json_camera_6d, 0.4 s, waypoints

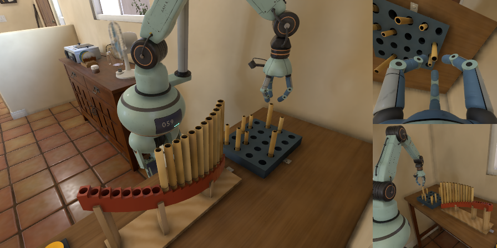R 326 -103 790, 6 85 53, 87 -30 38, 34, tips 0 -26 147, 21 13 146, -22 12 147. Base. Camera 520, -7 -85 -52
{"arm": {"position": [0.326, -0.103, 0.790], "rotation": [-0.486, -0.434, 0.759, 0.872, -0.304, 0.384], "gripper": 0.034, "thumb": [0.000, -0.026, 0.147], "index": [0.021, 0.013, 0.146], "middle": [-0.022, 0.012, 0.147]}, "base": [0.000, 0.000, 0.000]}

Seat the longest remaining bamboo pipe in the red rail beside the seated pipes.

{"arm": {"position": [0.328, -0.069, 0.811], "rotation": [-0.486, -0.434, 0.759, 0.872, -0.305, 0.384], "gripper": 0.035, "thumb": [0.000, -0.026, 0.147], "index": [0.022, 0.013, 0.147], "middle": [-0.021, 0.013, 0.147]}, "base": [0.000, 0.000, 0.000]}
